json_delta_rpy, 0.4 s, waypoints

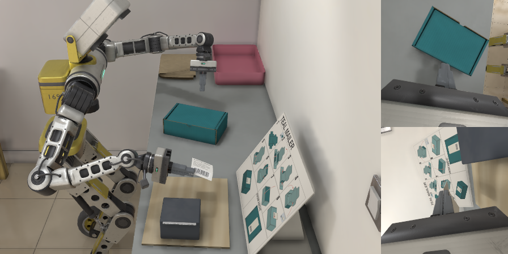R 436 -469 147, 97 -20 -15, -14 4 -99, 0. L 516 96 161, -6 -42 -91, -99 15 0, 0. Base. Camera 380 -1558 1001, 4 85 -53, 100 -5 0

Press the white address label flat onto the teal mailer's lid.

{"right": {"position": {"x": 50.1, "y": 150.2, "z": 3.9}, "rotation": {"roll": 1.3, "pitch": 5.9, "yaw": -4.1}}, "left": {"position": {"x": 0.1, "y": -0.1, "z": 0.4}}, "base": {"forward": 0.1, "left": -0.1, "turn_left": 0.0}}
